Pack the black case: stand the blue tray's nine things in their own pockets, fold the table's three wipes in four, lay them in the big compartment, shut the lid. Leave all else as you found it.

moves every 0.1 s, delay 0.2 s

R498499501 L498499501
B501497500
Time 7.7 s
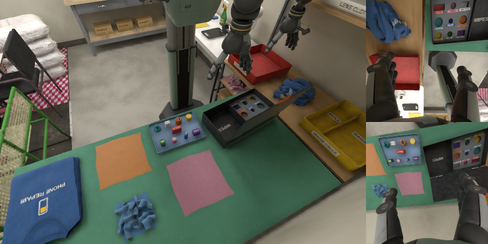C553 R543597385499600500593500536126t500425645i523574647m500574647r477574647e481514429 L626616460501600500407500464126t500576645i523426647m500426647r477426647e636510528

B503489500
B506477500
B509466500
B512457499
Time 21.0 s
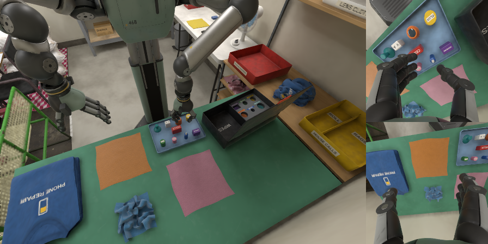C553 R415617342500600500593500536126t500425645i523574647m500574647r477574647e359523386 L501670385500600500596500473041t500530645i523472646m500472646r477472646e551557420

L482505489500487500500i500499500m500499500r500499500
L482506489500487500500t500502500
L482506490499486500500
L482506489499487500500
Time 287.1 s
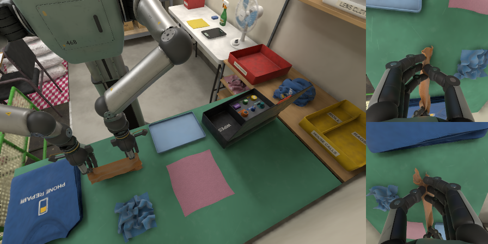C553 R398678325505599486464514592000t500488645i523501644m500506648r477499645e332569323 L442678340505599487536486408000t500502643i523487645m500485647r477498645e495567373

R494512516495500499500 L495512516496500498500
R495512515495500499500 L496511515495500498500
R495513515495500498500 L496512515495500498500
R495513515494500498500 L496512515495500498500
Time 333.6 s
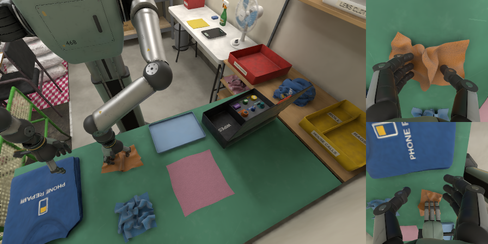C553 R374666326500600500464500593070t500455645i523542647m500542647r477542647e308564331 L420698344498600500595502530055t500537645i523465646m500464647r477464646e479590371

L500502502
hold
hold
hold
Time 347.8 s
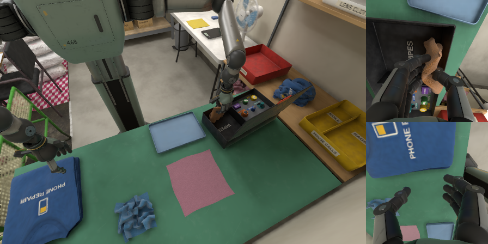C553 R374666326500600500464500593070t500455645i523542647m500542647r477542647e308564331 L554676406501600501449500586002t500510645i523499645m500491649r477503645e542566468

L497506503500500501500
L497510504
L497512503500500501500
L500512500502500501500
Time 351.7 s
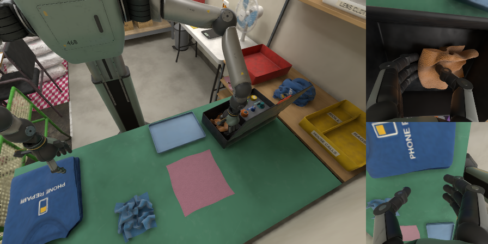C553 R374666326500600500464500593070t500455645i523542647m500542647r477542647e308565331 L563697390498600504450495586034t500527645i523475647m500475647r477475647e542576439

L500498499496500497500
L500498499496500498500
L500499499495500498500
L500499500495500497500
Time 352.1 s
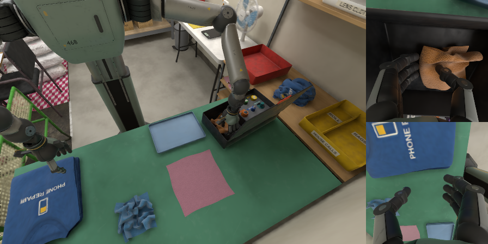C553 R374666326500600500464500593070t500455645i523542647m500542647r477542647e308565331 L564696389502600498449503586034t500527645i523475647m500475647r477475647e543575443

L500498499496500497500
L500498499496500498500
L500498498495500498500e501497503
L500498499495500498500
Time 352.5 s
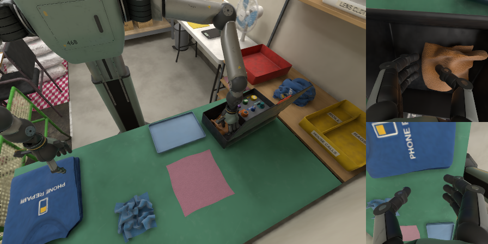C553 R374666326500600500464500593070t500455645i523542647m500542647r477542647e308565331 L564696388506599491450510586034t500527645i523475647m500475647r477475647e543575448

L500498499496500498500
L500499499497500498500
L500499499497500498500
hold
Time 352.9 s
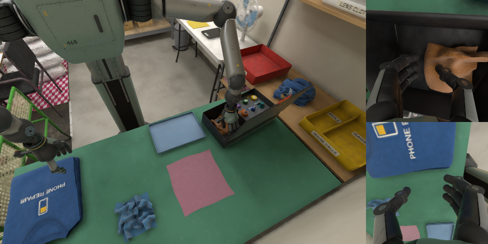C553 R374666326500600500464500593070t500455645i523542647m500542647r477542647e308565331 L565696387509599485450517585034t500527645i523475647m500475647r477475647e544574451

hold
hold
hold
L498491502501500501500t500503500i500497500m500496500r500497500
L498483503502500501500t500507500i500493500m500493500r500493500
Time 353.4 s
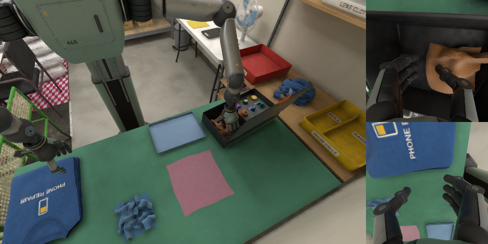C553 R374666326500600500464500593070t500455645i523542647m500542647r477542647e308565331 L565696387510598483450520584034t500527645i523475647m500475647r477475647e544574452

L497476503504500502500t500510500i500490500m500490500r500490500
L495472505505500503500t500509500i500491500m500492500
L495470507505500503500
L494471510505500503500r500497500
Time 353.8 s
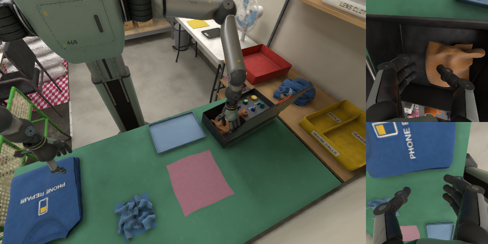C553 R374666326500600500464500593070t500455645i523542647m500542647r477542647e308565331 L564688388508599487450515585047t500533645i523468647m500468647r477468647e544570455

L493470511505500502500
L492471511505500502500m500499500
L493474509505500503500
L494477508505500503500
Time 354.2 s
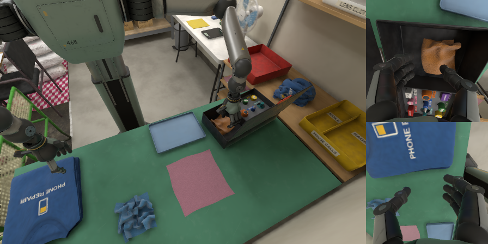C553 R374666326500600500464500593070t500455645i523542647m500542647r477542647e308565331 L562676392504600493449508586055t500537645i523464647m500465647r477464647e544567460

L496482506
L497488505502500501500
L498493503
hold
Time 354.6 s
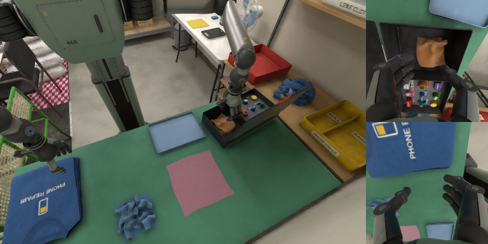C553 R374666326500600500464500593070t500455645i523542647m500542647r477542647e308565331 L560668395501600498449502586055t500537645i523464647m500464647r477464647e544566461

hold
hold
hold
R501500499t500503500i500496500m500497500r500497500 L491498499500504500500t500496500i500504500m500504500r500504500
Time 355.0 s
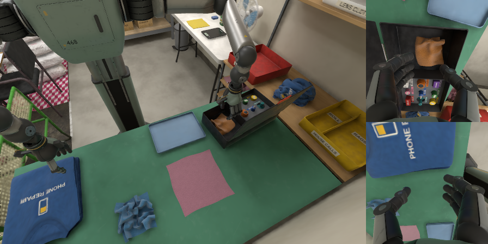C553 R374666326500600500464500593070t500455645i523542647m500542647r477542647e308565331 L559666395500600499449501586055t500537645i523464647m500464647r477464647e544565461

R504500497500501500500t500507500i500493500m500493500r500493500 L483496497500509500500t500493500i500507500m500507500r500507500
R507501495t500510500i500490500m500490500r500490500 L476494495500513500500t500490500i500511500m500510500r500510500
R509501493500501500500t500512500i500489500m500488500r500488500 L470493494500517500500t500488500i500512500m500511500r500511500
R510501493500502500500t500512500i500488500m500488500r500488500 L468493494501518500500t500488500i500512500m500512500r500512500
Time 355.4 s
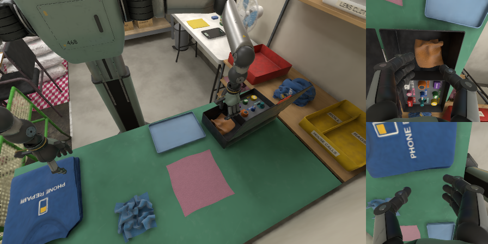C553 R376666325499600500465500594063t500459645i523538647m500539647r477539647e310565330 L555665394500600499457501591048t500534645i523468647m500468647r477468647e544565461

R510501493t500512500i500488500m500488500r500488500 L467493493501518500500t500488500i500512500m500512500r500512500e501496489
R510502493500501499500t500512500i500488500m500488500r500488500 L469494492500518500500t500488500i500512500m500512500r500512500e501495487
R510502493500502499500t500512500i500488500m500488500r500488500 L470494492500519500500t500497499i500503499m500502499r500501499
R510501493t500513500i500488500m500488500r500488500 L472496492500518500500t500493498i500504499m500503499r500503499
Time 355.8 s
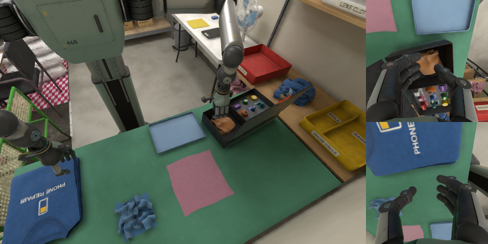C553 R380667322499600500466499594040t500470645i523527647m500527647r477527647e314565328 L543663391500600500480500598025t500522645i523480647m500480647r477480647e544565459

R510501493499501500500t500511500i500495500m500494500r500494500 L475498490500518500500t500498500i500503500m500502500r500503500
R510501493499502500500t500506500i500495500m500494500r500494500 L478499488500518500500t500496500m500504500
R510502492t500501499i500499499m500498499r500498499 L478500487500518501500t500497501r500504500
R510502493500502500500t500504498i500496499m500496499r500496499 L478500488500518501500t500497499i500502499r500501499
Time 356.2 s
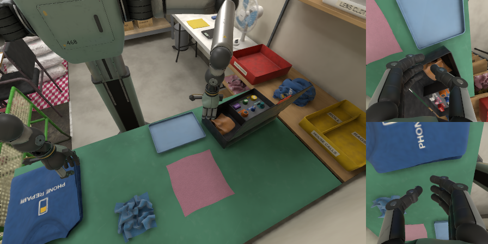C553 R385668319500600500468500595014t500483645i523514647m500514647r477514647e319566327 L531662386501600500508500600013t500515644i523486647m500485646r477485646e544564453

R510501493t500502500i500498500m500499500r500499500 L479500488500518500500t500500501r500501500
R509501493500501499500t500502500i500499500m500499500r500499500 L479500488500518500500t500499499e498496477
R509501493500502499500t500505498i500499499m500498499r500497499 L479500488500518500500t500496498i500503499m500502499r500503499
R510501493t500500501i500499500m500499500r500500499 L479500487500518500500t500501500i500499500m500499500r500499500
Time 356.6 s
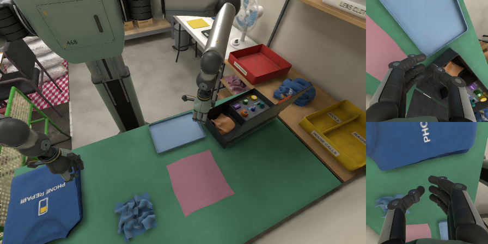C553 R390669316499600500471500596007t500487644i523512646m500511646r477511646e324567325 L522662380500600500535500594007t500513644i523489646m500488646r477488646e544564444

R510501493500501500500m500500501r500501500 L479500488500518500500t500498500i500501500m500501500r500501500
R510501493500501500500i500500501m500501501e516499496 L480500488500518500500t500496499i500501500m500502500r500502500
R510501493499502500500t500499500 L479500488500518500500t500493498i500503499m500503499r500503499
R510502493 L479500487500518501500
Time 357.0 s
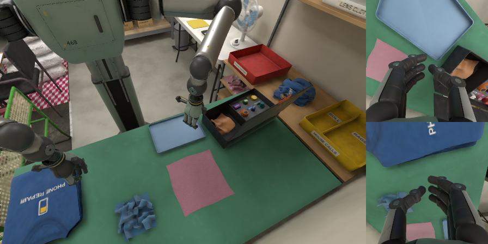C553 R394670312500600500473500596005t500488645i523511646m500510646r477510646e329568324 L514663374501600500560499580006t500512644i523490646m500489646r477489646e543563434

R509503494500502500500 L479500487499518501500t500504502i500498501m500499501r500499501
R509502493 L479500488499518500500
R510503493500501499500 L479500488500518500500
R509503493500502499500 L479500487500518500500t500503501
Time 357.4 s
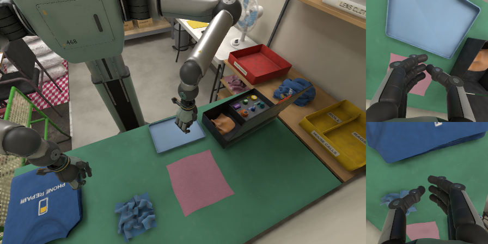C553 R399671309500600500476500597006t500487645i523511647m500511647r477511646e335568323 L505663368500600500580500561000t500507643i523492645m500491645r477491645e540562425

R509503493 L478500487500518500500
R510503493500502500500 L479500488500518500500
R510504494500502499500 L480500488500518500500e487498477
R509505494500502499500 L480501486500518500500e486498476
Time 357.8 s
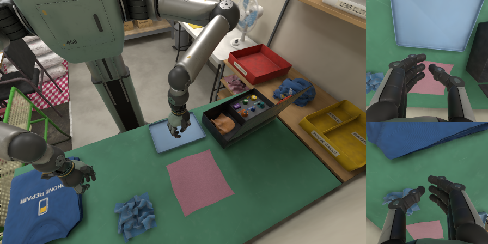C553 R404673306500600501478500598006t500487645i523511647m500511647r477511646e339569322 L496663362500600500593500536006t500512645i523490647m500489647r477489647e536562415

R509505494500502499500 L480502484500518500500e486499476
R509504494500502499500 L482505481499518500500e485501477
R509505494 L483507479499518500500e482502476
R509506494500502500500 L483507477500518500500
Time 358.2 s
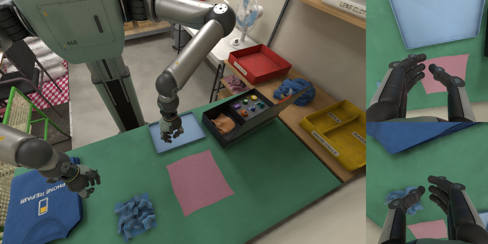C553 R409675303501600501481499598006t500487645i523511647m500511647r477511646e344571322 L488664355500600500600500509006t500513645i523489647m500489647r477489647e531562404

R509505494 L483507476500518500500
R509505494500502499500 L483507476500518500500
R509505494500502499500 L483507476500518500500
R509505494500502499500 L483507476499518501500
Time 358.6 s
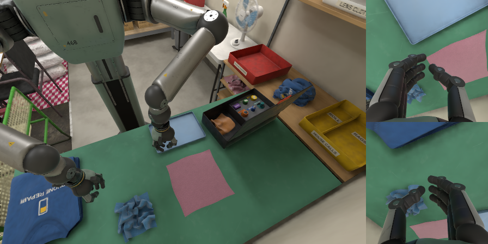C553 R413678300502600502484499599006t500487645i523511647m500511647r477511646e350573322 L481668344500600500598500481006t500513645i523489647m500489647r477489647e523563394

R509505494500502499500 L483508477499518501500
R510505495500502499500 L483508477500518500500
R510505494 L483507476500518500500
R509505494500502500500 L483507476499518500500
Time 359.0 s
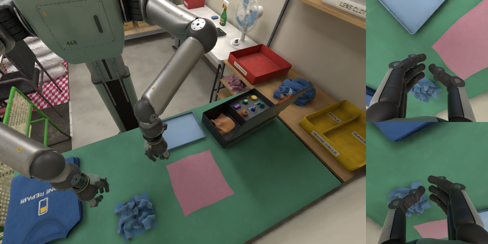C553 R418681296503600502487498599006t500487645i523511647m500511647r477511646e357576323 L473672331499600500587500451006t500513645i523489647m500489647r477489647e510565382

R509505494500502500500 L483507477499518500500
R509505494500502499500 L484507477499518500500
R509504494500502499500 L484507476499518500500
R509505495500502499500 L484509475500518500500
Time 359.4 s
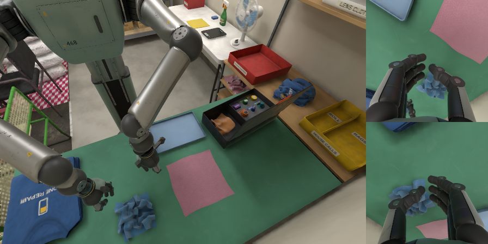C553 R422683294503600503490498599006t500487645i523511647m500511647r477511646e362578324 L467675321500600500573500432006t500513645i523489647m500489647r477489647e501566376

R510505495 L485513474500517501500
R508505495500502500500 L488517473499516503500
R507503496 L492518475499514504500
R506502497 L495515481499510503500
